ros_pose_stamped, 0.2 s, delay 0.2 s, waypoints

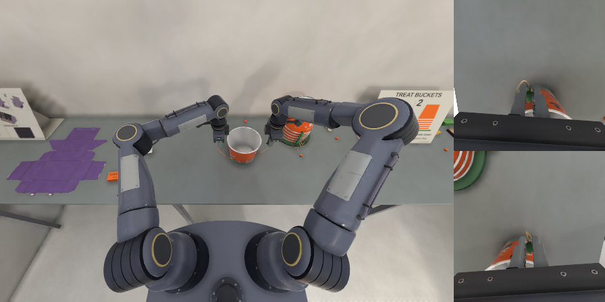R 539 -215 155, -1 0 -100, -100 -2 1, 10. L 535 34 155, 0 0 -100, 100 2 0, 10. Base. Head 0 54. Camera 46 -1 777, 58 0 -81, 0 -100 0
right_pose: {position: {x: 0.5388, y: -0.2147, z: 0.1545}, orientation: {x: 0.715, y: -0.699, z: -0.002, w: 0.002}}
right_gripper: {position: 0.0102}
left_pose: {position: {x: 0.5349, y: 0.0343, z: 0.1550}, orientation: {x: -0.699, y: -0.715, z: 0.000, w: 0.002}}
left_gripper: {position: 0.0102}
base: {forward: 0.0000, left: 0.0000, turn_left: 0.000}
head: {pan: -0.002, tilt: 0.950}

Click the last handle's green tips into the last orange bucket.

right_pose: {position: {x: 0.5694, y: -0.2107, z: 0.1438}, orientation: {x: 0.714, y: -0.700, z: 0.000, w: -0.003}}
right_gripper: {position: 0.0000}
left_pose: {position: {x: 0.5634, y: 0.0322, z: 0.1455}, orientation: {x: -0.701, y: -0.713, z: -0.004, w: 0.000}}
left_gripper: {position: 0.0000}
base: {forward: -0.0004, left: 0.0000, turn_left: 0.000}
head: {pan: -0.001, tilt: 0.950}
